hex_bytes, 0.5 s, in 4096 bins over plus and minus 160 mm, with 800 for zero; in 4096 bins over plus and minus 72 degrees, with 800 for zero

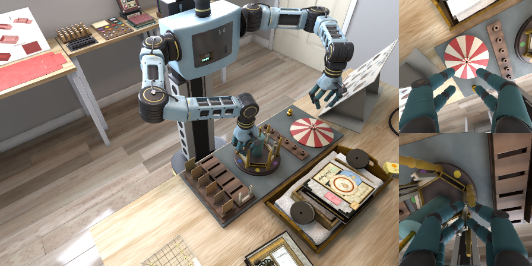R 124 769 663, 3 100 1, -91 3 -41, 4, tips 19 -9 132, 19 11 131, -19 9 132, -19 -10 131. L 454 682 816, 0 100 0, -99 0 -17, 36, tips 19 26 131, 19 -26 131, -19 -26 131, -19 26 131. Base. Camera 870, -5 71 70, 100 7 0

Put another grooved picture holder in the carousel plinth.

800800800800800800E2380178581B8008A182280088282080077281F800800800800800800AE1800800800800800800800800800800800800800800800
